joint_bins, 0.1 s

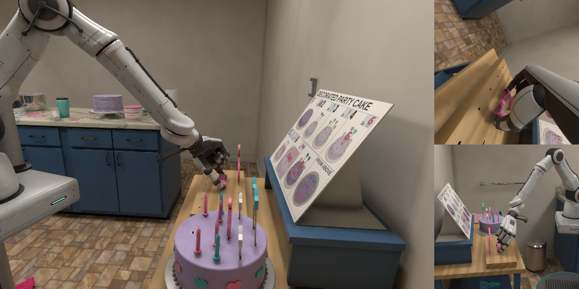R joints -36 32 109 -71 -30 13, 559 468 921, 54 18 -82, -28 96 2, 55, tips 21 13 177, 21 117 178, 9 62 100, -14 57 90, -30 56 81. Torso joints 571. Camera 827 -351 1306, -32 91 -28, 94 33 2

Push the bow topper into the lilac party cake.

128 128 128 127 128 129 75 128 128 128 128 128 128 129 128 128 128 128 127 128 128 128 128
